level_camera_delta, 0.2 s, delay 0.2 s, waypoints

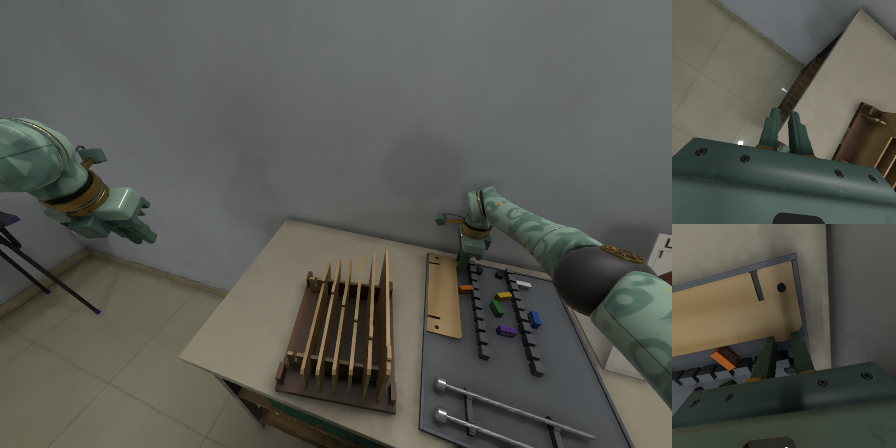R 373 529 469, 5 100 -1, 31 -1 95, 21. L -377 307 338, 0 94 34, 100 -2 5, 14. Base. Head 0 39. Camera 1340, 0 63 78, 100 0 0

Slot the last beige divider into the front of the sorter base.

R498489500496500487479 L500500500500500499500 B500500500
